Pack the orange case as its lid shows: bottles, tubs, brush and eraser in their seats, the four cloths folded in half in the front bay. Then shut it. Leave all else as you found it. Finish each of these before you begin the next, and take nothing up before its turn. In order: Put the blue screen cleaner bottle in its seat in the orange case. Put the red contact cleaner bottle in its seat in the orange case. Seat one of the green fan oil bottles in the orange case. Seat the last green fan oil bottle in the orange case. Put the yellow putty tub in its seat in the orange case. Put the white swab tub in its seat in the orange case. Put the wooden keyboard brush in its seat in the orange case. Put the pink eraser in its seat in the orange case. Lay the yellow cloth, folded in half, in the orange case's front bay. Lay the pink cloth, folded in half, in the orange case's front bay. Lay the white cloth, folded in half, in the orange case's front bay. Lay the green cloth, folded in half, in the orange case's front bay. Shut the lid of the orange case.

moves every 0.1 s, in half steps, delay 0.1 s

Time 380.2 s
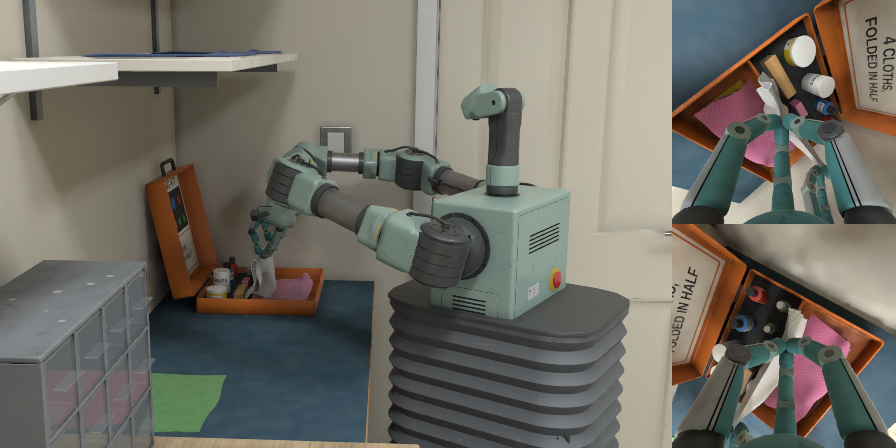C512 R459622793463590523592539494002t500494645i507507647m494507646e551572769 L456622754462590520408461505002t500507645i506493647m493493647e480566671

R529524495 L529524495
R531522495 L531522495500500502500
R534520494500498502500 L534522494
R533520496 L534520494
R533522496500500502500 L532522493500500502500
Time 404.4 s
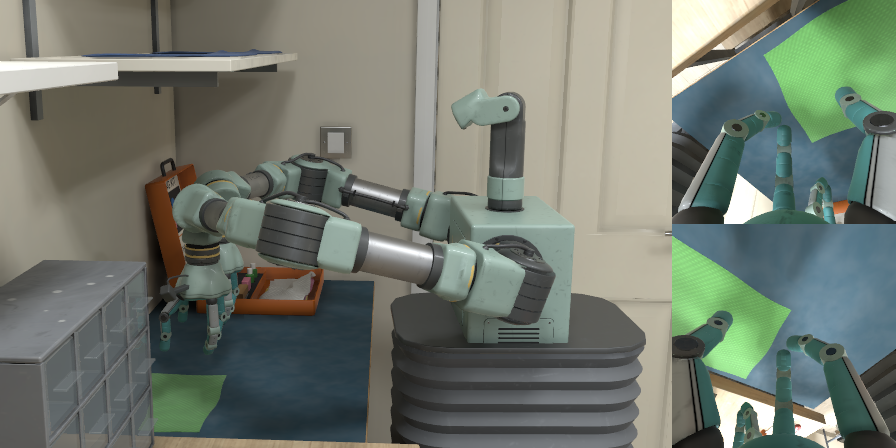C512 R444625638500600500600500497047t500429647i510506647m490505646e487566695 L443625599500600500400500502047t500570647i510494647m490495647e486562543

R491504496 L491504496
R479508492 L477508492
R470512488500502500500 L468512488500502500500
R462516487 L458516486
R458518486 L454518486
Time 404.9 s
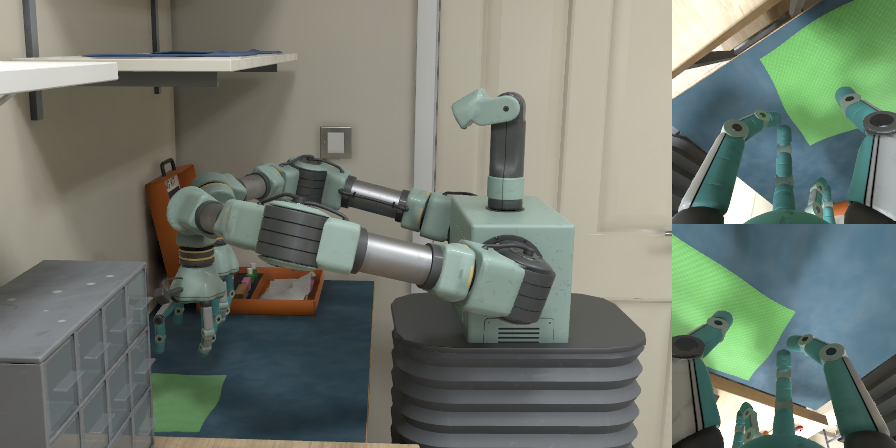C512 R441626637500600500600500496047t500429647i510506647m490505646e486567693 L440626598500600500400500503047t500570647i510494647m490495647e486563544

R456518486 L452520483500502500500
R454518486500502500500 L452520483
R454520484 L452520483500504502500
R454520484 L452518485
R458518484500502502500 L454518484
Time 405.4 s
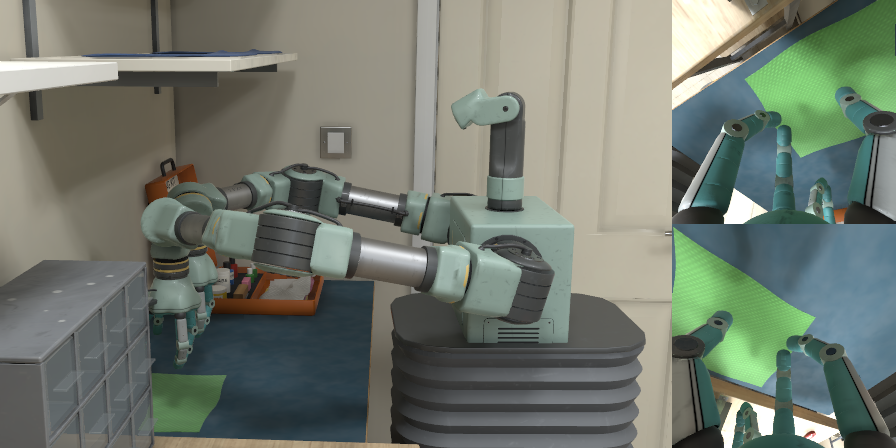C512 R432631635501600500600499495047t500429647i510506647m490505646e483571683 L430631595501600500400501504047t500570647i510494647m490495647e484567549

R462516487 L458516486500502502500
R469514490500502502500 L466512488
R479508494 L477510492500502500500
R491504496 L489504496
R498500498
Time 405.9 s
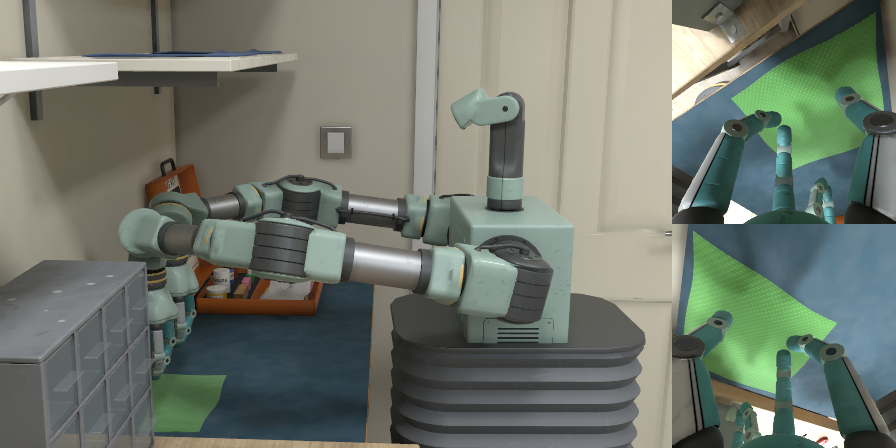C512 R423634632500600500600500494047t500429647i510506647m490505646e482574672 L421634592500600500400500506047t500570647i510494647m490495647e482571556

L502498500
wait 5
R506498501
hold
hold
hold
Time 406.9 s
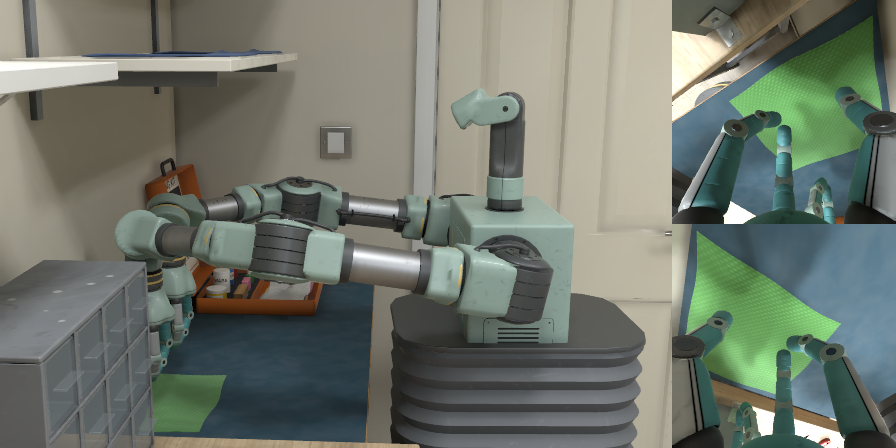C512 R423635631500600500600500494047t500429647i510506647m490505646e482575671 L420635592500600500400500506047t500570647i510494647m490495647e482572557

R506502501 L504500499
R506506501 L504506499
R506514501 L504514499
R506522501500502500500 L506522501
R508528501 L506528501500502502500
R508532501 L506532501
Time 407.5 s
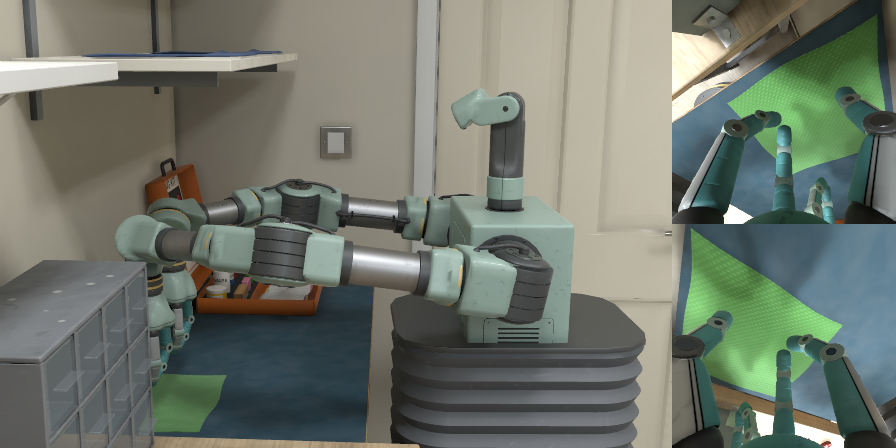C512 R423638631500600500600500493047t500429647i510506647m490505646e482576671 L420638592500600500400500506047t500570647i510494647m490495647e482573557

R508532501 L506534499
R508534499500502500500 L506534499502502500500
R508534499 L506534499
R508534499 L506534499
R508532501 L506532499500502500500
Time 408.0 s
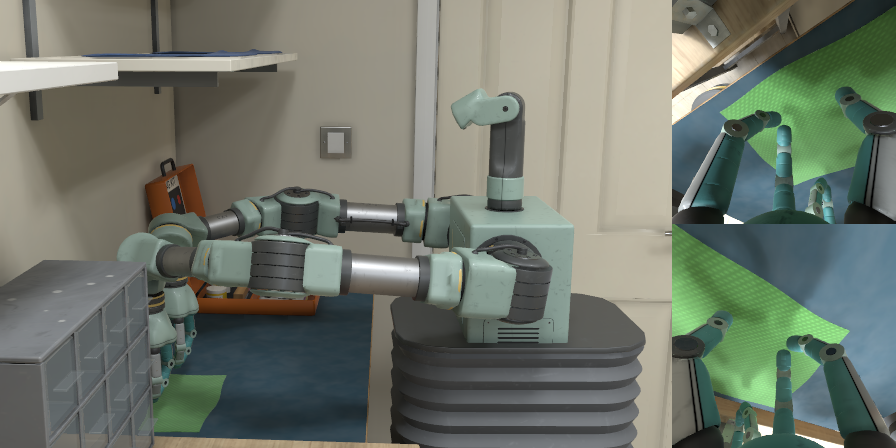C512 R424645631500600500600500492047t500429647i510506647m490505646e482580672 L420645592500600500400500508047t500570647i510494647m490495647e481577555

R508530501 L506530499
R506522501500502500500 L504522501
R506516501 L504516501
hold
hold
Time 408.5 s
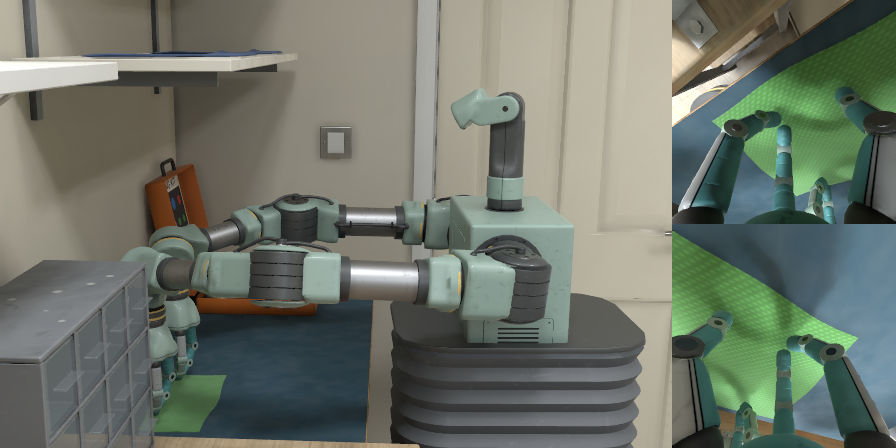C512 R424651631500600500600500491047t500429647i510506647m490505646e481584673 L421651592500600500400500509047t500570647i510494647m490495647e481581555

hold
R504498501
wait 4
L504496499
hold
hold
R504498501 L504498499
R504502501 L504502499
R504506501 L504506501
R504508501 L504508501
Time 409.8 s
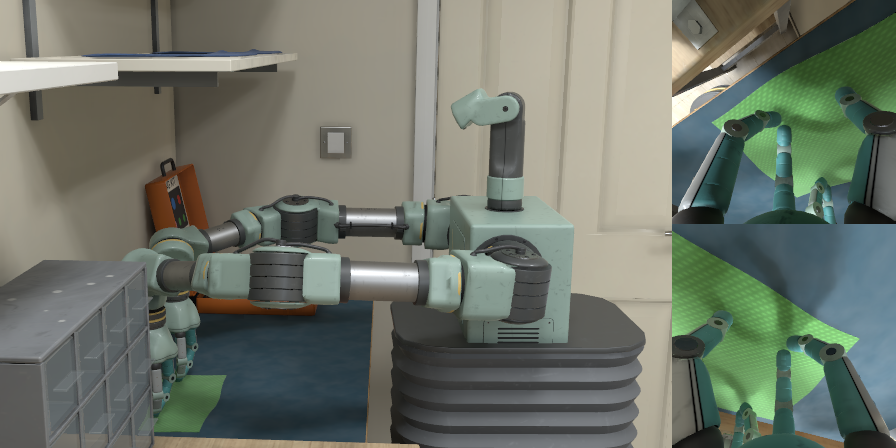C512 R424651631500600500600500491047t500429647i510506647m490505646e481585673 L421651592500600500400500509047t500570647i510494647m490495647e481582554

R504508503 L504508501
R506506503 L504508501
R506506501 L504508501
R506508501 L504506501
R504508501 L504506501
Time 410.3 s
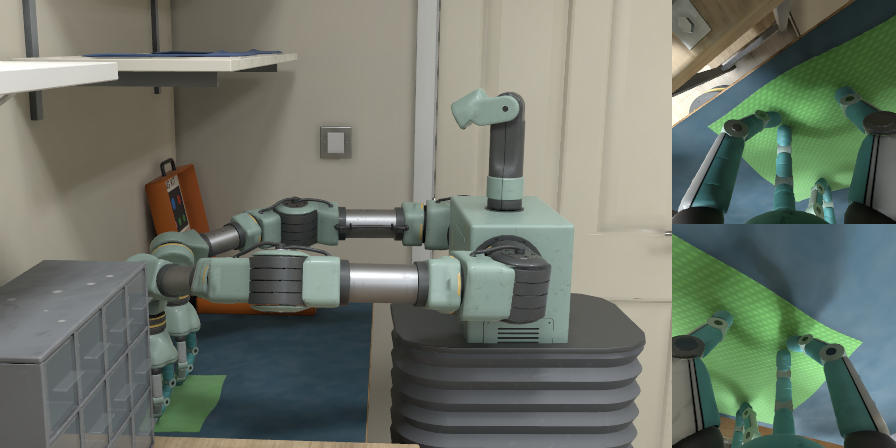C512 R424653631500600500600500491047t500429647i510506647m490505646e481586673 L421653592500600500400500509047t500570647i510494647m490495647e481583554

R504508501 L504508499
hold
Lm500499500
R502506500
hold
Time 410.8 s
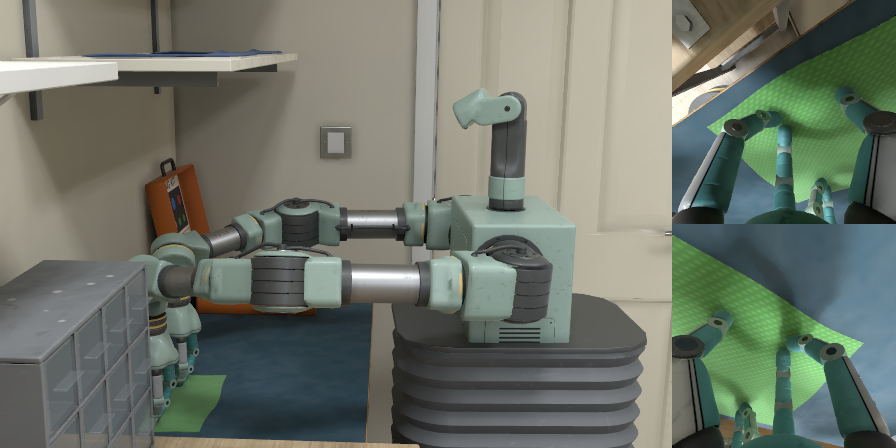C512 R424654631500600500600500491047t500429647i510506646m490505646e481586672 L421654592500600500400500508046t500570647i510494646m490495647e481583555

hold
Rt500512500
Rt500527502
Rt500526501
Rt500526499
Rt500521498
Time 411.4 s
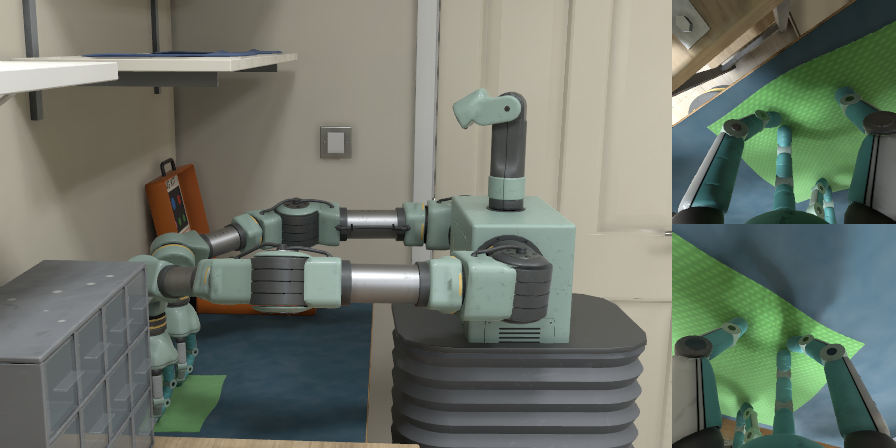C512 R424653631499600500600501491035t500447648i510507646m490506646e481586672 L421654592500600500400500508047t500570647i510494646m490495646e481583555

hold
hold
hold
hold
Lt500480501i495503499m505502499
Lt500473502
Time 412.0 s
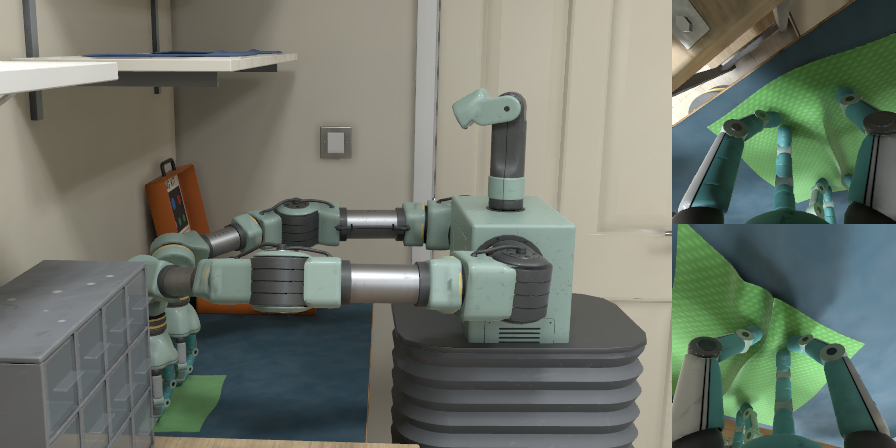C512 R424654631499600500600501491024t500463647i510506646m490505646e481586672 L421654592500600500400500508044t500567648i510494646m490495646e481583555

Lt500477502
Lt500480501
Lt500480500
Lt500479499
Lt500479498
